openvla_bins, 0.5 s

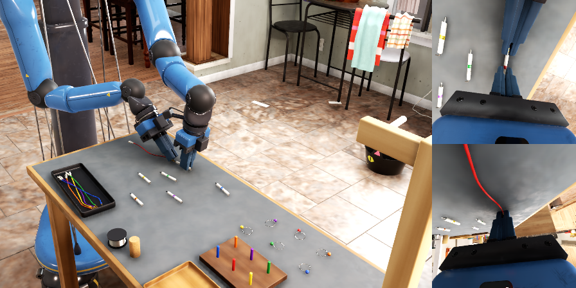R -131 33 1397, 52 85 -3, 63 -36 69, 3. L -85 57 1369, -20 78 59, 63 -36 69, 6. Camera 719, 3 -88 -48

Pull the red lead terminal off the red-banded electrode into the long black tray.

117 123 135 128 128 128 0 128 128 128 128 128 128 0
